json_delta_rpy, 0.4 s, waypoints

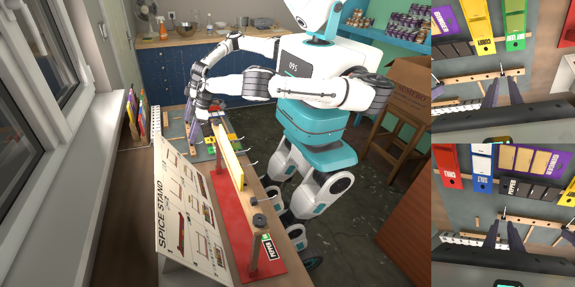R 502 -344 65, 34 -2 -94, 5 100 0, 24. L 513 -146 64, 35 -2 -94, 4 100 0, 24. Base. Camera 605 701 664, -19 -78 -60, -97 26 -3

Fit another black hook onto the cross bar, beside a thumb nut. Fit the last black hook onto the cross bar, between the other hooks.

{"right": {"position": {"x": -0.7, "y": -1.2, "z": -22.7}, "rotation": {"roll": 0.5, "pitch": 0.0, "yaw": 0.0}}, "left": {"position": {"x": -2.2, "y": 1.0, "z": -20.7}}}
